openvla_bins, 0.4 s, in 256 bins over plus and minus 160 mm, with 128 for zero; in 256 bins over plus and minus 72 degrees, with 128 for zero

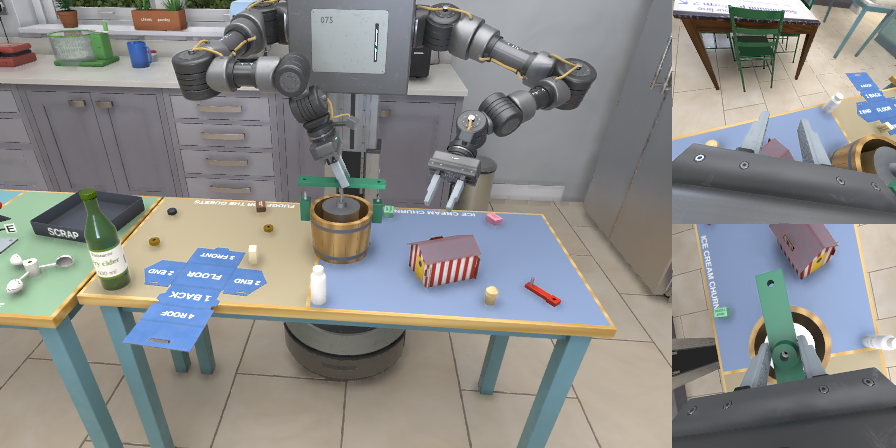R 21 -117 1124, 41 79 45, -6 52 -85, 37. L 233 -49 991, -44 85 -29, -85 -28 45, 41. Base. Camera 702, 1 -85 -52

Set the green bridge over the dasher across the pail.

128 139 134 128 128 128 1 128 128 128 128 128 128 94 128 128 128
